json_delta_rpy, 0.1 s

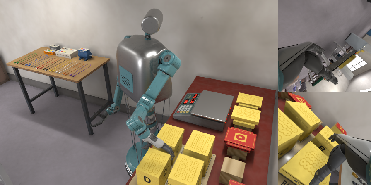R -315 -559 996, 1 -2 -100, 52 -86 2, 96, tips 15 -36 106, 21 130 107, 4 130 108. L -379 236 739, -92 2 39, 39 1 92, 96, tips 15 12 123, 21 -106 124, 4 -106 125. Base. Camera -810 -1246 1933, 43 72 -54, 83 -55 -7

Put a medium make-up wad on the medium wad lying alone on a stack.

{"right": {"position": {"x": 21.9, "y": -6.6, "z": 4.0}, "rotation": {"roll": 0.1, "pitch": 0.0, "yaw": 2.5}}}
